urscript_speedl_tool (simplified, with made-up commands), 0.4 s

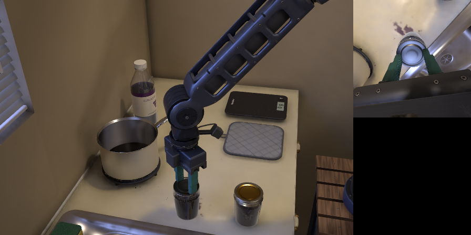R -5 680 752, 0 100 0, 56 0 -83, 46. Camera 789, -2 54 84, 100 4 0

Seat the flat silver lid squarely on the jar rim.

speedl(in_tool([0.000, 0.000, -0.025, 0.00, 0.00, 0.00]), a=5)
rq_move(60)
